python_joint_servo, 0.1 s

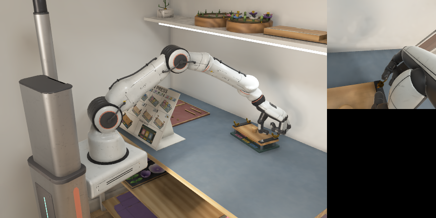R joints 24 52 68 -53 41 56, 768 -393 65, 1 -3 -100, 48 -88 4, 20, tips 24 37 155, 24 94 156, 9 61 105, -14 57 94, -30 56 85. Torso joints 533. Base. Camera -639 -951 799, 68 62 -38, 67 -74 -1
arm.servo_j([0.420, 0.904, 1.182, -0.917, 0.710, 0.983])
arm.gripper.move(0.020)
arm.move_thumb(0.024, 0.037, 0.155)
arm.move_index(0.024, 0.094, 0.156)
arm.move_middle(0.009, 0.061, 0.105)
arm.move_ring(-0.014, 0.057, 0.094)
arm.move_little(-0.030, 0.056, 0.085)
torso.move(0.533)
base.move(0.000, 0.000, 0.000)

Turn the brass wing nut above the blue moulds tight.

arm.servo_j([0.435, 0.857, 1.270, -0.937, 0.667, 1.028])
arm.gripper.move(0.022)
arm.move_index(0.023, 0.098, 0.157)
arm.move_ring(-0.014, 0.057, 0.093)
